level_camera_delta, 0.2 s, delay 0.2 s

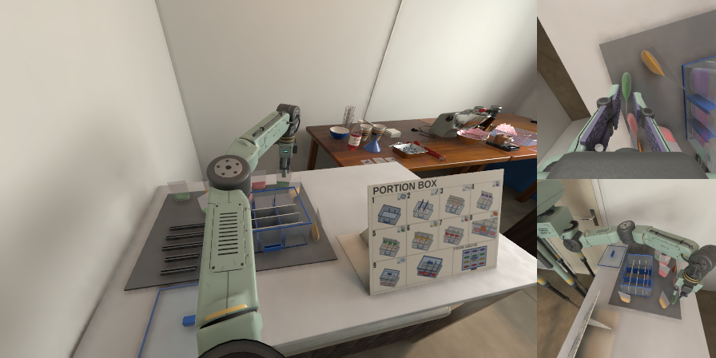R 69 444 647, 0 100 0, -11 0 -99, 20. Base. Camera 543, 0 60 80, 100 0 0

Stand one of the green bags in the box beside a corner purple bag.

R500500500500500500486 B500500500
